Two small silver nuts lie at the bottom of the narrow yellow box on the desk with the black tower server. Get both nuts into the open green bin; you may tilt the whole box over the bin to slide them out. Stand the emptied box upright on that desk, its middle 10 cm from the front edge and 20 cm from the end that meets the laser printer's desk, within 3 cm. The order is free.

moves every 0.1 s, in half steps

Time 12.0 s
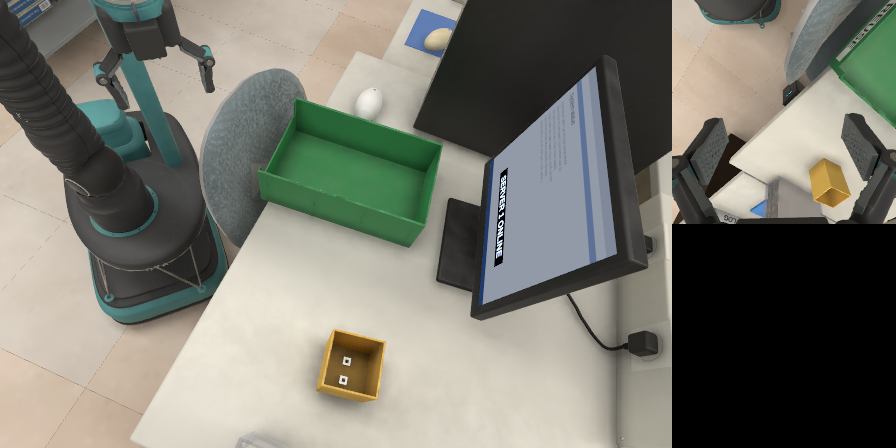C561 R451597346500600500592500539096e376588380

hold
R505502493498498498500
R510504481495494495500
R523508458491488489500
R538514434484482482500
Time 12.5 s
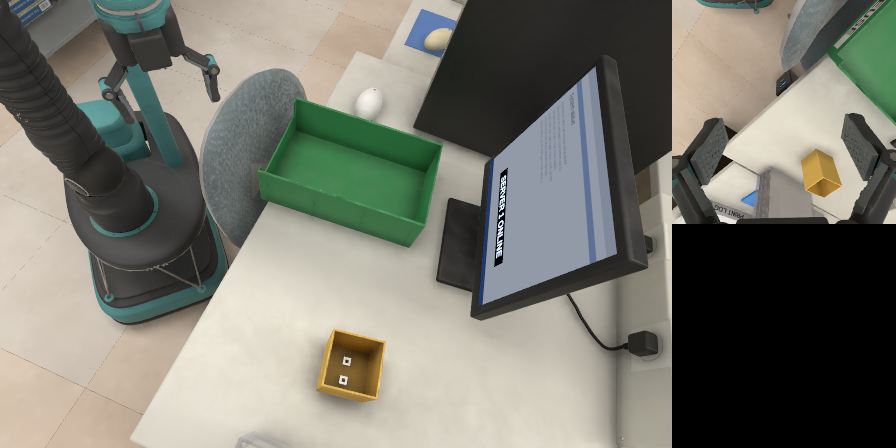C561 R455598340506600496589497545096e376588380

R546522415479476475500
R550528405477474471500
R552532399475472471500
R552536399473472471500
R552538401473472471500
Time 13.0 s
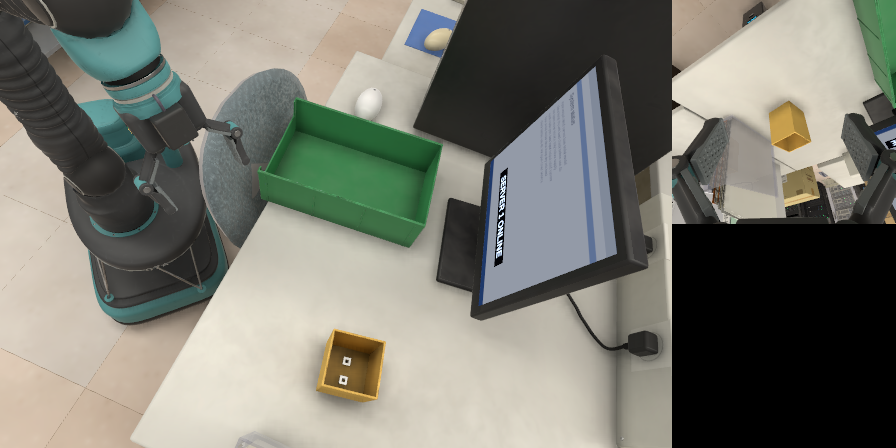C561 R468606315533592480574488567096e377588380

R550538401474472469500
R550544403474472469500
R550546405476470469500
R551548407475470471500
R553552410474472469500
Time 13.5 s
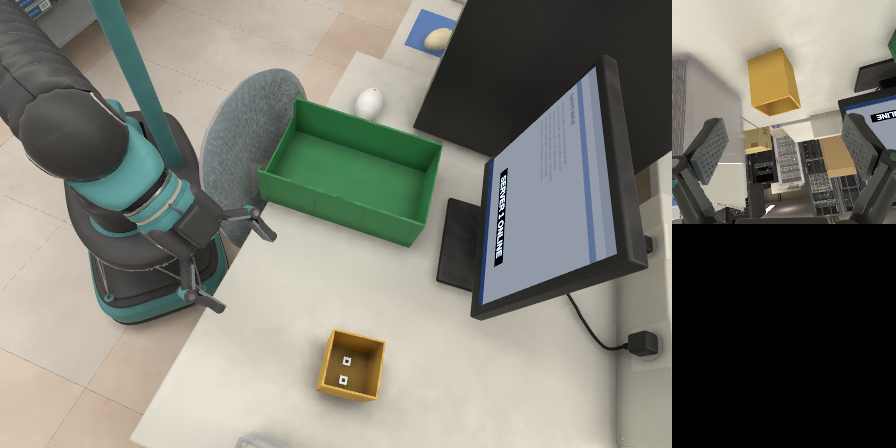C561 R482618290562575475549488586096e381588376

R554556416474472469500
R554560418476472469500
R555560428477474471500
R551560444477478473500
R543548463482484480500
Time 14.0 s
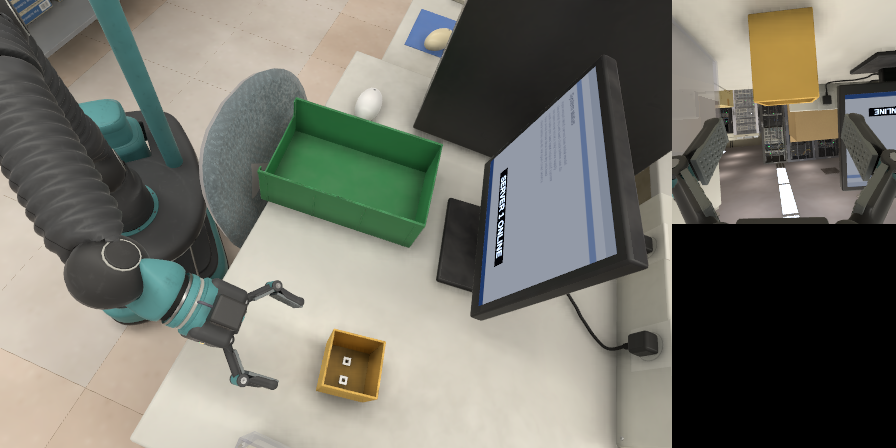C561 R496634272583552479526497597096e391590362

R531534479488488486500
R517518492493494491500
hold
hold
R502500500
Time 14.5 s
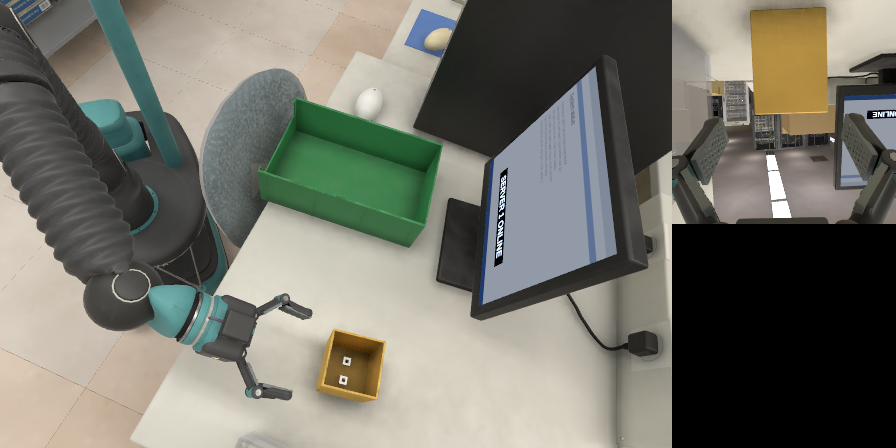C561 R499637270586547480522500598096e393591358

R508502501500498500500
R518508502
R534516500
R549524498
R559528493
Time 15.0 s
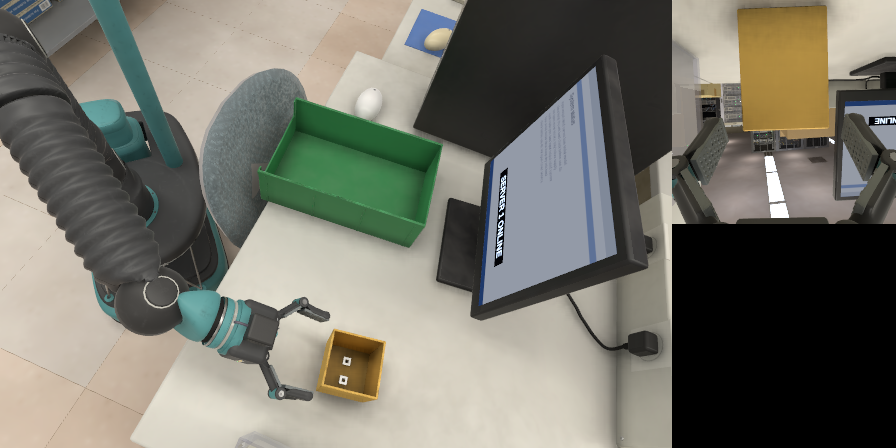C561 R507641270586547481521500598096e397593355

R560528489
R552526490
R539520493
R527512493
R517508496
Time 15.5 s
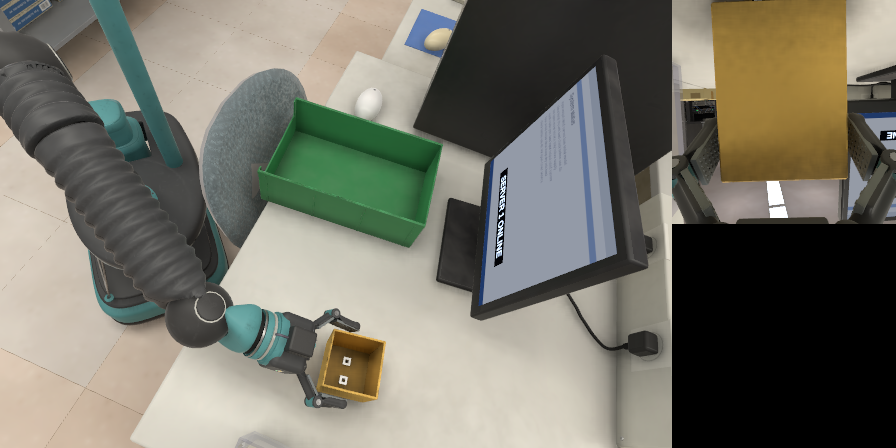C561 R519646267586547481521500598096e405596349

R506504499
R502500500
hold
R500500500500500500480
hold
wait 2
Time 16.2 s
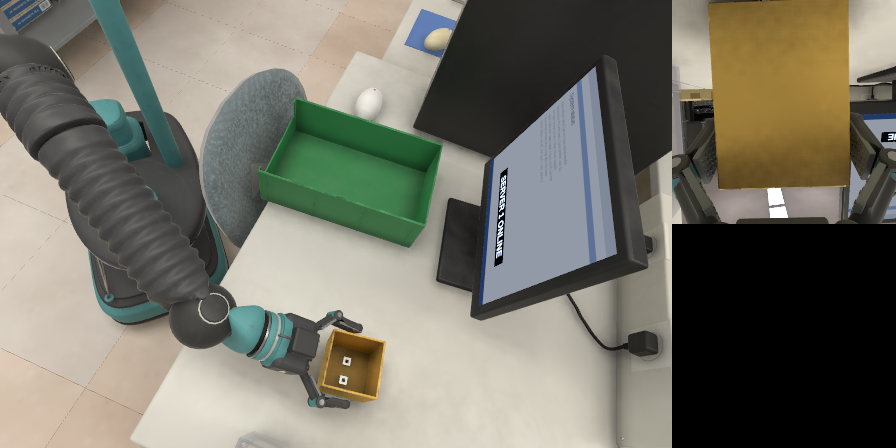C561 R519647267586547481521500598089e406597348

hold
hold
hold
hold
R500488500500500500497
R500474500
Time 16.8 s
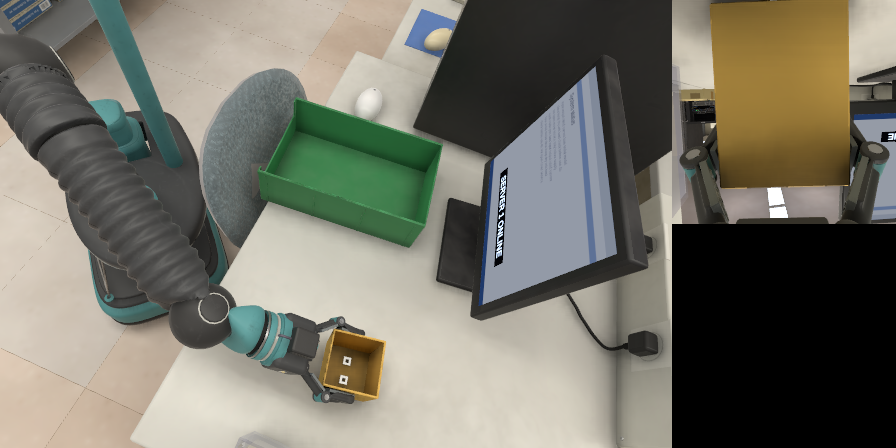C561 R519646267586547481521500598079e406597348

R500450502
R499430508
R501412522502500498500
R503408539504500498500
R505416561511500495500
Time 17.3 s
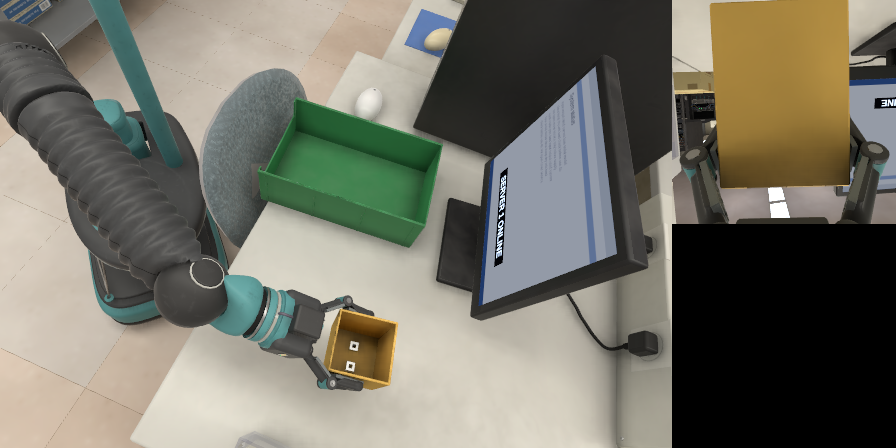C561 R520628272586547482521498598079e403595353

R505430579517500492500
R507448591525500489500
R508462600529500489500
R508474604533498490500
R507480608533498490500
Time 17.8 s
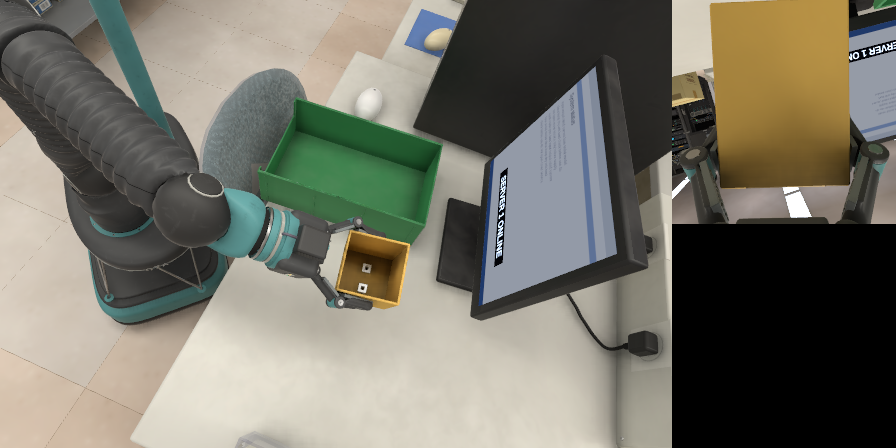C561 R521614296590542492520474594079e396591364

R507488608533498490500
R507492608533498492500
R508496606535496492500
R507498608535496494500
R507500610535496496500
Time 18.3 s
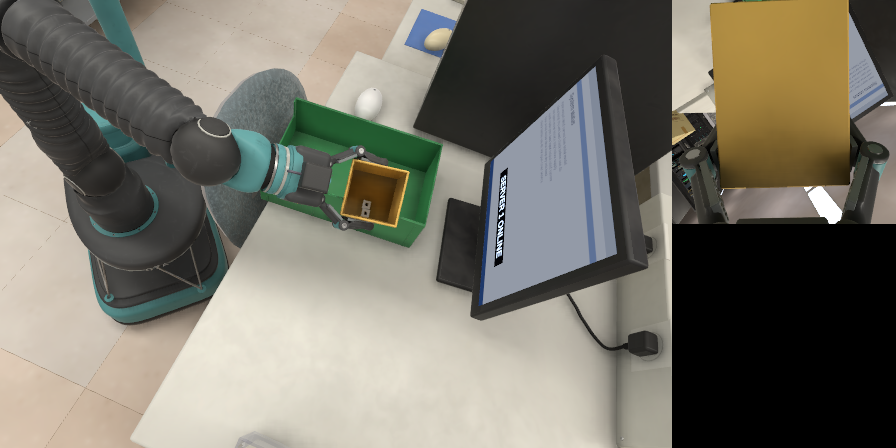C561 R523613325593536506516445582079e388589373

R507502610537496496500
R507504608537494496500
R508506606536494498500
R507506597532494500500
R506506585528494499500
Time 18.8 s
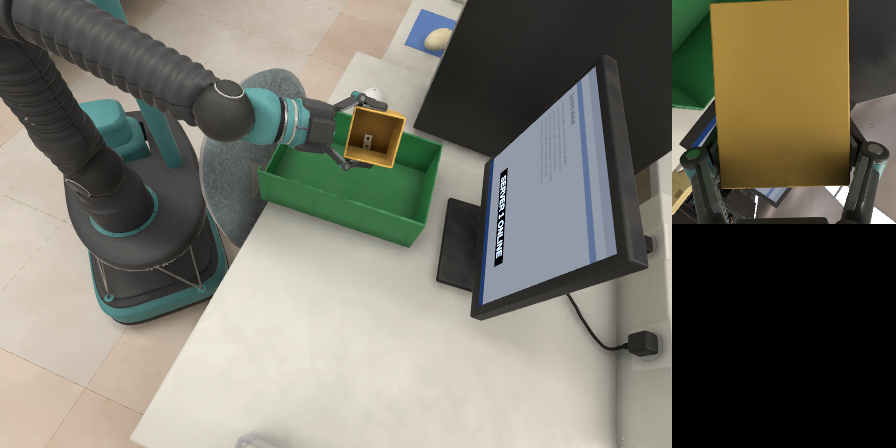C561 R525614353593530520512422561079e382588378

R505504563522496501500
R501502538514498502500
R500500518506498501500
hold
hold
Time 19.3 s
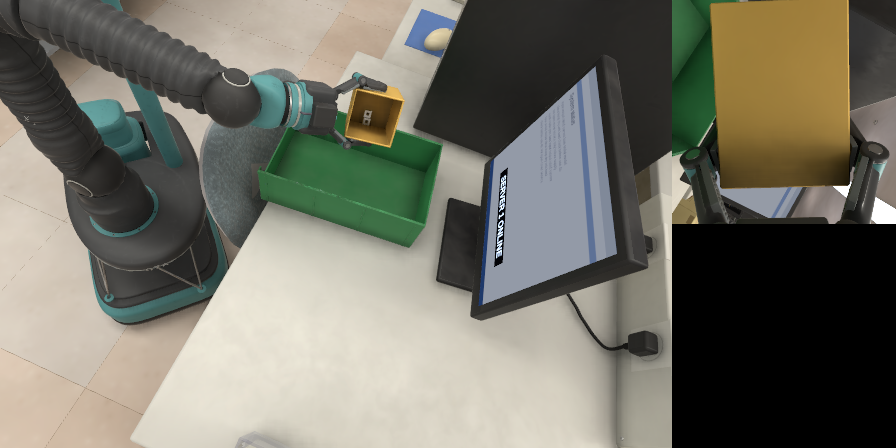C561 R526615363593528525512415552079e381588378

hold
R500500498508502501500
R500500498518504504500
R500506500533510508500
R500510500547514512500
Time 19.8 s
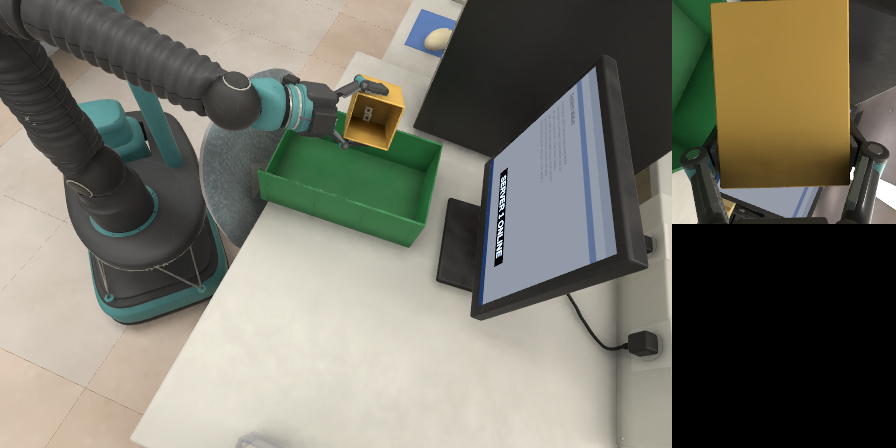C561 R526615363593527525518408535079e381588378

R500520500557516515500
R500528500562518518500
R502532500562520518500
R502534500562520518500
R500536500561518515500
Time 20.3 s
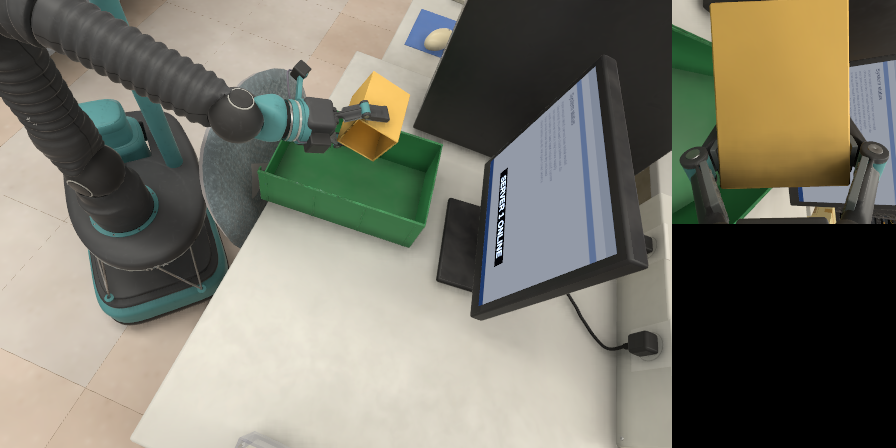C561 R526623363593528525533409477079e382588378

R500532498555516515500
R500526498549514514500
R500522500545512511500
R500518500541512511500
R500512500537512510500
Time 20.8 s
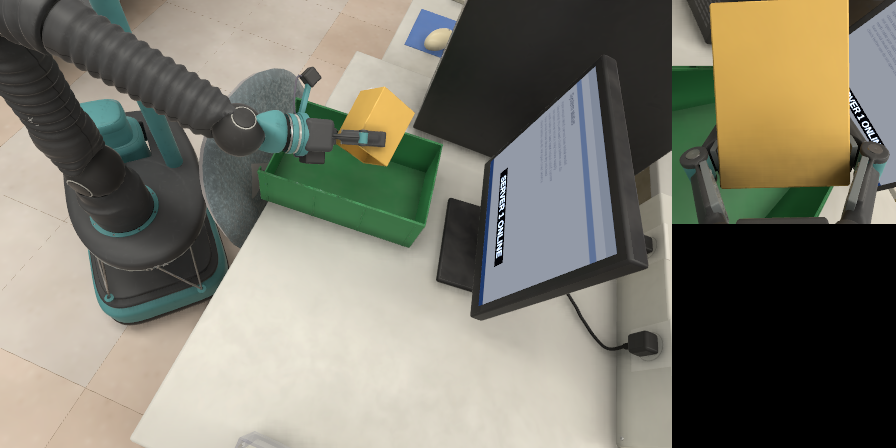C561 R527630362593528525537431438079e384588377

R500508500535510508500
R500506500533510508500
R500504500533510510500
R498500502533510510500
R498500500533510508500
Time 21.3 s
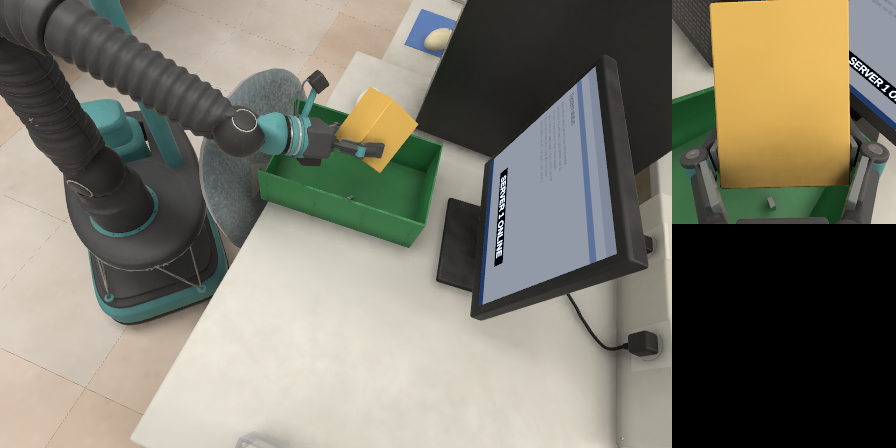C561 R526631362593528525535457417079e384588377

R500498500533510508500
R500500500531510508500
R500500500529508508500
R500500500522506505500
R500498500512504503500
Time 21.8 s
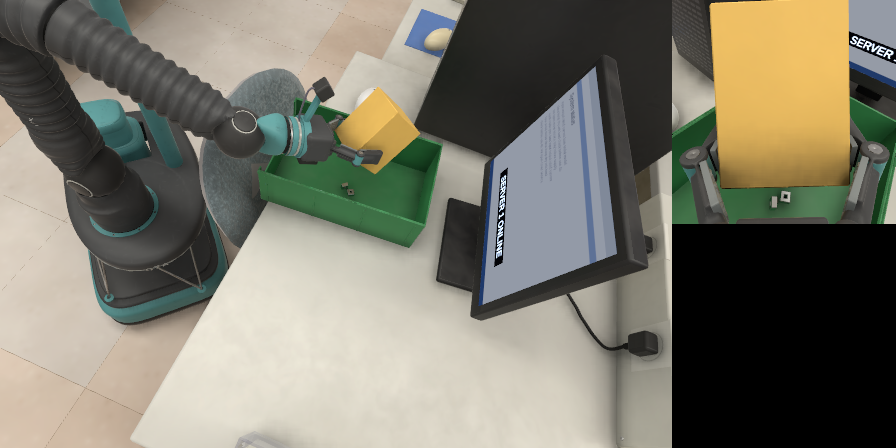C561 R527631362593527525531482407079e384588377

R500498500506502503500
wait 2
R498500500
hold
R498494500496500498500
R498484498488498497500
